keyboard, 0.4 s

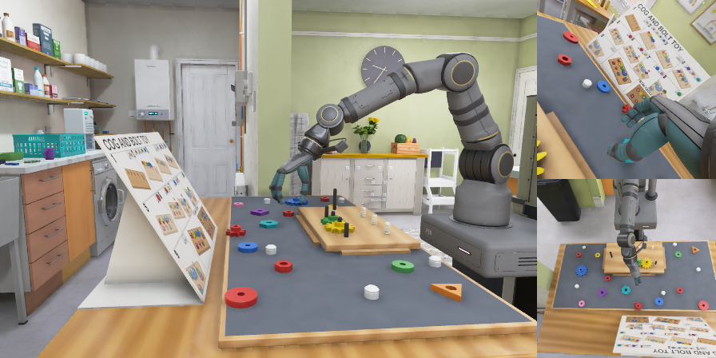R 56 169 838, 1 100 -4, -95 -1 -30, 40, tips 13 13 105, 18 65 106, 3 66 105. Base. Camera 265, 0 14 99, 100 -1 0

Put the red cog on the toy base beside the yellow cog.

> a89 f11 s11 i1 e7 x1
